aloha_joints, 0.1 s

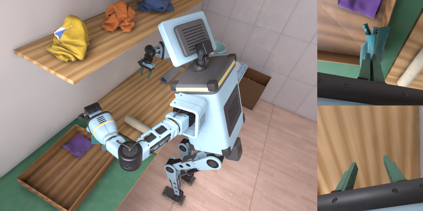R joints 105 39 -82 87 -97 82 136, 579 -207 123, 5 14 -99, 100 0 5, 57. L joints 106 81 -79 106 94 -87 29, 435 454 170, 0 -11 -99, 8 -99 10, 3. Torso joints 399. Base. Camera -138 975 1149, 31 -65 -69, -85 -51 10
[1.843, 1.418, -1.384, 1.850, 1.635, -1.524, 0.505, 0.03, 1.829, 0.684, -1.424, 1.513, -1.685, 1.433, 2.377, 0.52, 0.399, 0.000, 0.000, 0.000]

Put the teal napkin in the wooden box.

[1.804, 1.429, -1.399, 1.837, 1.628, -1.468, 0.476, 0.05, 1.829, 0.684, -1.424, 1.513, -1.685, 1.433, 2.377, 0.52, 0.399, 0.000, 0.000, 0.000]
